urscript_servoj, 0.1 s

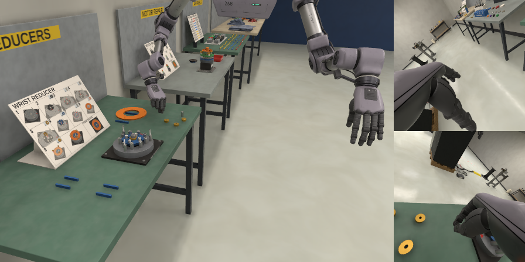R joints -41 40 111 65 -39 -56, 213 -355 108, 0 0 -100, 65 76 0, 0, tips 14 42 124, 21 51 126, 5 44 72, -11 40 64, -27 38 57. L joints 22 23 86 23 -72 -2, 593 425 300, 0 0 -100, -100 0 0, 96, tips 15 12 123, 26 -105 124, 5 -106 125, -16 -106 122, -40 -102 103. Torso joints 732. Base. Camera 1467 150 692, -86 -21 -46, -25 97 3
servoj([-0.7114, 0.6913, 1.9305, 1.1401, -0.6892, -0.9835]) # right
rq_move(255) # right
set_thumb([0.014, 0.042, 0.124]) # right
set_index([0.021, 0.051, 0.126]) # right
set_middle([0.005, 0.044, 0.072]) # right
set_ring([-0.011, 0.040, 0.064]) # right
set_little([-0.027, 0.038, 0.057]) # right
servoj([0.3904, 0.4011, 1.5045, 0.4087, -1.2544, -0.0271]) # left
rq_move(0) # left
set_thumb([0.015, 0.012, 0.123]) # left
set_index([0.026, -0.105, 0.124]) # left
set_middle([0.005, -0.106, 0.125]) # left
set_ring([-0.016, -0.106, 0.122]) # left
set_little([-0.040, -0.102, 0.103]) # left
set_torso([0.732])
set_base([0.000, 0.000, 0.0000])

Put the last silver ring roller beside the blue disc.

servoj([-0.7627, 0.7188, 1.9712, 1.1482, -0.6702, -0.9959]) # right
set_thumb([0.015, 0.038, 0.124]) # right
set_index([0.021, 0.055, 0.126]) # right
set_ring([-0.011, 0.040, 0.063]) # right
set_little([-0.027, 0.038, 0.058]) # right
servoj([0.3896, 0.4010, 1.5052, 0.4087, -1.2545, -0.0269]) # left
